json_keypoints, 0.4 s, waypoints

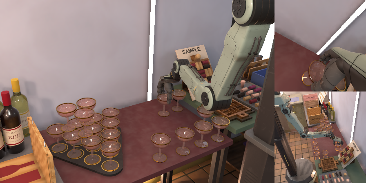R 673 -121 849, 0 0 -100, 98 -18 0, 78, tips 19 8 149, 31 105 150, 9 105 150, -13 50 71. Base. Camera -546 779 1638, 77 -45 -45, -50 -87 2
{"arm": {"points": [672.9, -121.3, 968.9, 624.8, -112.2, 849.0, 720.8, -130.1, 848.9], "thumb": [19.4, 8.1, 148.8], "index": [30.9, 105.1, 149.9], "middle": [8.6, 104.6, 149.6], "ring": [-13.3, 49.6, 70.7]}, "base": [0.0, 0.0, 0.000]}

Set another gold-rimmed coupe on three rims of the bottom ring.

{"arm": {"points": [672.4, -120.1, 979.8, 631.4, -112.4, 859.8, 713.2, -127.6, 859.8], "thumb": [19.7, 21.2, 148.7], "index": [30.5, 97.7, 150.0], "middle": [8.4, 97.2, 148.9], "ring": [-13.3, 50.6, 67.7]}}
